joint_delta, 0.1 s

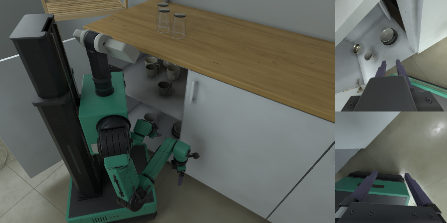R joints 3 21 -43 112 19 -98 47, 341 -98 305, -2 3 -100, 0 -100 -3, 80. L joints -29 4 -52 121 -60 -100 53, 277 128 407, 41 48 -77, 33 -87 -36, 28. Torso joints 336. Camera 121 -669 1326, 18 71 -68, 98 -21 4

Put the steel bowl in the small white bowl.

R500500502508501491501500 L501498496506496493494500 T476
